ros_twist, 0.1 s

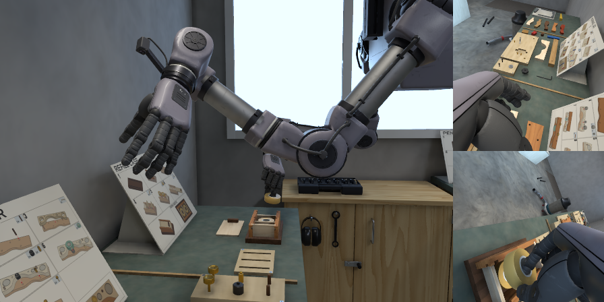R 377 -304 118, 34 16 -92, -44 90 -1, 1, tips 14 35 124, 21 59 126, 5 44 65, -12 41 57, -27 39 53. L 572 420 366, 63 13 -77, 49 -84 25, 96, tips 15 12 123, 26 -105 124, 5 -106 125, -16 -106 122, -40 -102 103. Base. Camera 315 1000 439, 16 -98 -13, -99 -16 -2

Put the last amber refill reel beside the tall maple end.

right_twist: {linear: {x: 0.044, y: 0.220, z: -0.008}, angular: {x: -0.12, y: -0.12, z: 0.20}}
right_gripper: {position: 0.001}
right_thumb: {thumb_x: 0.000, thumb_y: 0.000, thumb_z: 0.000}
right_index: {index_x: 0.000, index_y: 0.000, index_z: 0.000}
right_middle: {middle_x: 0.000, middle_y: 0.000, middle_z: 0.000}
right_ring: {ring_x: 0.000, ring_y: 0.000, ring_z: 0.000}
right_little: {little_x: 0.000, little_y: 0.000, little_z: 0.000}
left_twist: {linear: {x: 0.000, y: 0.000, z: 0.000}, angular: {x: 0.00, y: 0.00, z: 0.00}}
left_gripper: {position: 0.096}
left_thumb: {thumb_x: 0.000, thumb_y: 0.000, thumb_z: 0.000}
left_index: {index_x: 0.000, index_y: 0.000, index_z: 0.000}
left_middle: {middle_x: 0.000, middle_y: 0.000, middle_z: 0.000}
left_ring: {ring_x: 0.000, ring_y: 0.000, ring_z: 0.000}
left_little: {little_x: 0.000, little_y: 0.000, little_z: 0.000}
cmd_vel: {linear: {x: 0.000, y: 0.000}, angular: {z: 0.00}}
